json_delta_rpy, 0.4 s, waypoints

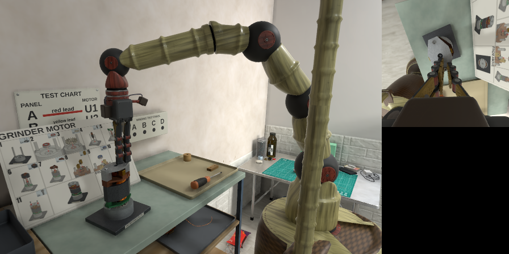R 416 492 189, 0 0 -100, 100 -1 0, 8. Camera -244 781 440, 74 -64 -22, -65 -76 0

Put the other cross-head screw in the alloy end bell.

{"arm": {"position": {"x": 5.3, "y": -3.2, "z": 0.0}, "rotation": {"roll": 0.1, "pitch": -0.1, "yaw": -53.0}, "grip": 0.00}}
